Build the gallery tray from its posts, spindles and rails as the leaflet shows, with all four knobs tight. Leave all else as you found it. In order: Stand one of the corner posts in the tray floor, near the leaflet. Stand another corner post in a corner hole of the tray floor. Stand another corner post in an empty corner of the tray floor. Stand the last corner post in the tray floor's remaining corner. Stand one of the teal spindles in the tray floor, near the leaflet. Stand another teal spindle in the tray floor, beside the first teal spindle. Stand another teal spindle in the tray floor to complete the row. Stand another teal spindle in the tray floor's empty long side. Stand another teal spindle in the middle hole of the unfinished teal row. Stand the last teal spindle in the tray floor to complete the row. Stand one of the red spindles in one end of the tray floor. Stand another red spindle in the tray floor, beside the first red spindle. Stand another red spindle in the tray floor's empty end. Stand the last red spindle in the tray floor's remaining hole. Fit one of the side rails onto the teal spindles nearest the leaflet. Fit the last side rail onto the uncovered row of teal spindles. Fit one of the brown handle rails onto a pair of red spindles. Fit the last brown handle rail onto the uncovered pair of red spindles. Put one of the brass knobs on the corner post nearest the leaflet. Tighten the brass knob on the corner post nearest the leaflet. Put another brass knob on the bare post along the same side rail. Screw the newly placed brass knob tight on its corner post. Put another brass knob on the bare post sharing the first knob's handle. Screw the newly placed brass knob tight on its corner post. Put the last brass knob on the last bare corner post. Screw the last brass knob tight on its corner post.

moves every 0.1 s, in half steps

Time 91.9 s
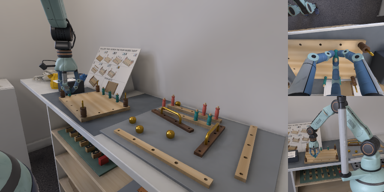C517 R410554434501600499482501598009t500487646i511506646m489506646e423433369

R479520508
R494514501
hold
R500500500
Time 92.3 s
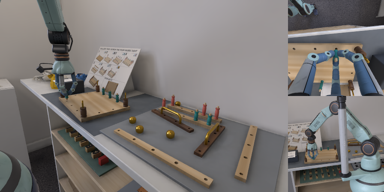C517 R408557434500600499482501598009t500487646i511506646m489506646e422435371

hold
hold
hold
R500506500
R497512501
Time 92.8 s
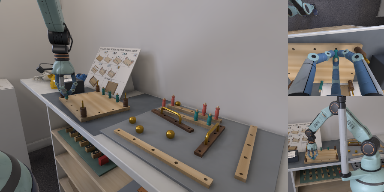C517 R408558434500600499482501598009t500487646i511506646m489506646e422435371

R497516501
R499514502
R500514500
R500512500
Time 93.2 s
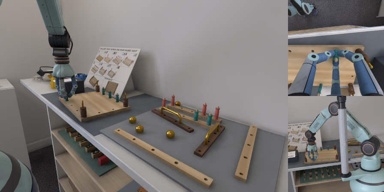C517 R407561435500600499482501598009t500487646i511506646m489506646e421437373

R500508500
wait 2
Rt500505498i494497497m507497497
R500502500t500499500i499500500m501500500
Rt500498500i502501500m498501500
Rt500496500i504502500m496502500
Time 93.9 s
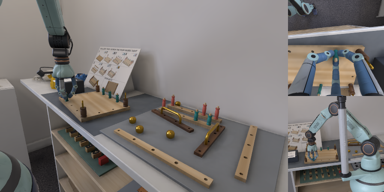C517 R407561435500600499482501598012t500486646i512507647m487506646e421437373

Rt500494500i506503500m495503500
Rt500494500i506503500m495503500
Rt500497500i504502500m497502500
hold
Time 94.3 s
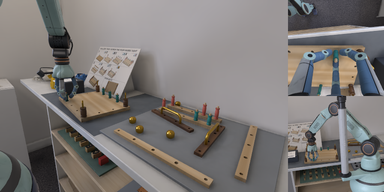C517 R407561435500600499482501598024t500480646i517509646m483509646e421437373

R502486501i500501500
R503460499
R516438493
R539426486
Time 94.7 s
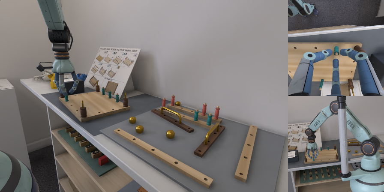C517 R409553434500600500482500598024t500480646i518510646m482510646e422433369

R566438480
R588466475
R601488470
R603498470
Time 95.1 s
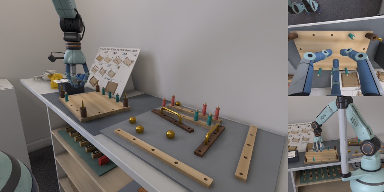C517 R427544429500600500482500598024t500480646i518510646m482510646e431426361

R602502469
R603504470
R604504468
R604504468
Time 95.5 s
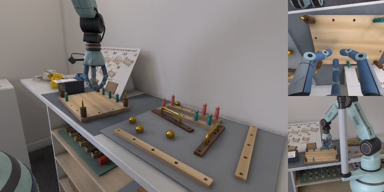C517 R449545422499600500482500598024t500480646i518510646m482510646e440424357

R602504469
R603502470
R603502470
R602504469
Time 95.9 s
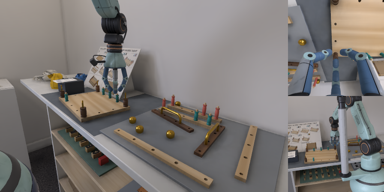C517 R472546415499600500482500598024t500480646i518510646m482510646e449424353

R603504470
R603502470
R603502470
R603502470
